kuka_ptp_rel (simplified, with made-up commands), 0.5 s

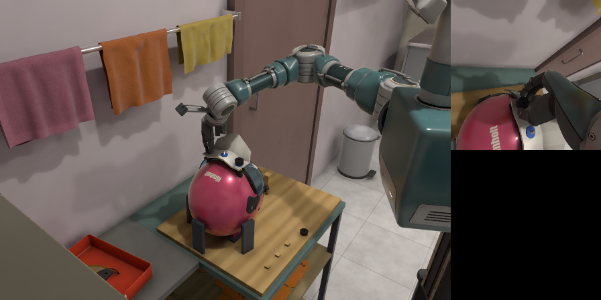R joints 91 59 -99 106 55 -99 117, 537 -323 1085, 1 0 -100, 34 -94 0, 22, tips 14 28 124, 24 66 125, 6 66 126, -10 43 56, -22 42 51. Torso joints 825. Base. Camera 330 646 1639, 14 -86 -50, -99 -16 0

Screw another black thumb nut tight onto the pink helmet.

PTP_REL {A1 -0.26, A2 11.35, A3 0.30, A4 7.59, A5 -5.12, A6 22.61, A7 -32.07}
GRIP(30.5)
SET_thumb({thumb_x 0.1, thumb_y -4.0, thumb_z -0.4})
SET_index({index_x 0.0, index_y 2.8, index_z 0.0})
SET_middle({middle_x 0.3, middle_y 4.7, middle_z -0.2})
